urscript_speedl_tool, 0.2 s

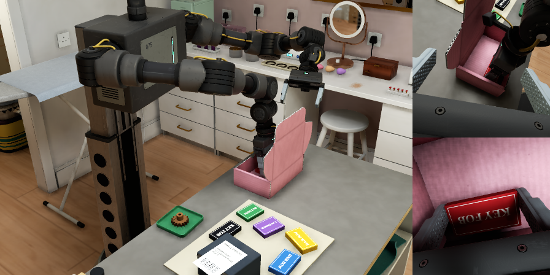R 204 857 1386, 13 99 -11, -63 0 -77, 87. L 309 657 1487, -33 50 -80, -93 0 38, 110. Base. Camera 881, -1 47 88, 100 2 0

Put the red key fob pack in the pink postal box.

speedl(in_tool([0.000, 0.002, 0.009, -0.03, 0.01, -0.01]), a=5) # right
rq_move(26) # right
speedl(in_tool([0.000, 0.000, 0.000, 0.00, 0.00, 0.00]), a=5) # left
rq_move(0) # left
set_base([0.000, 0.000, 0.00])
